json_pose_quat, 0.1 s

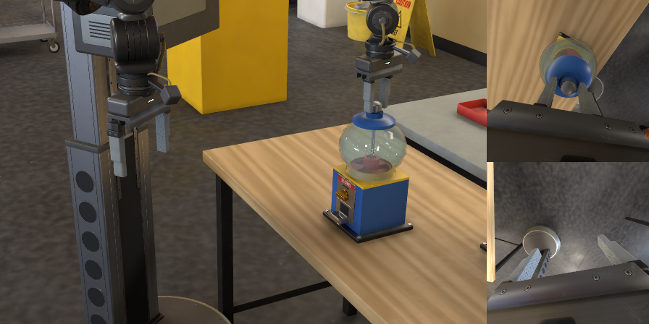R 384 -488 387, 0 0 -100, 0 -100 0, 110. L 570 157 313, 0 0 -100, -36 -93 0, 40. Camera 1130 -1421 909, -46 79 -41, 86 50 0
{"right": {"position": [0.384, -0.488, 0.387], "rotation": [0.000, -1.000, 0.000, 0.000], "gripper": 0.110}, "left": {"position": [0.570, 0.157, 0.313], "rotation": [0.000, -0.983, 0.184, 0.000], "gripper": 0.040}}

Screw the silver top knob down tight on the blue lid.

{"left": {"position": [0.570, 0.157, 0.314], "rotation": [0.000, -0.995, -0.100, 0.000]}}
